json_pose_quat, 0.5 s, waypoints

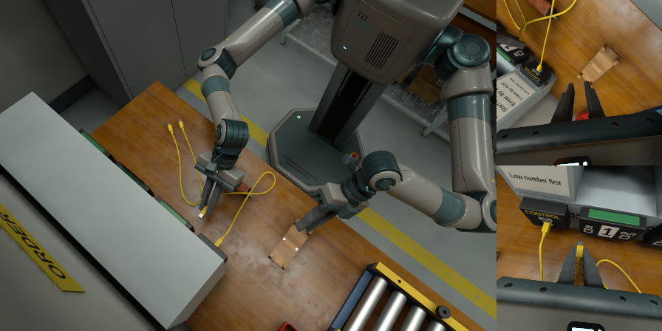R 819 -72 77, 57 11 -81, 8 -99 -8, 14. L 698 181 151, 53 -19 -83, -58 64 -51, 22. Base. Camera 968 144 965, -35 -22 -91, -63 77 6
{"right": {"position": [0.819, -0.072, 0.077], "rotation": [0.049, -0.952, -0.024, -0.300], "gripper": 0.014}, "left": {"position": [0.698, 0.181, 0.151], "rotation": [0.214, -0.378, 0.879, -0.199], "gripper": 0.022}, "base": [0.000, 0.000, 0.000]}

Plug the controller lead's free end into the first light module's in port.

{"right": {"position": [0.838, -0.082, 0.068], "rotation": [0.002, -0.948, -0.004, -0.318], "gripper": 0.000}, "left": {"position": [0.695, 0.184, 0.156], "rotation": [0.222, -0.395, 0.881, -0.134]}}
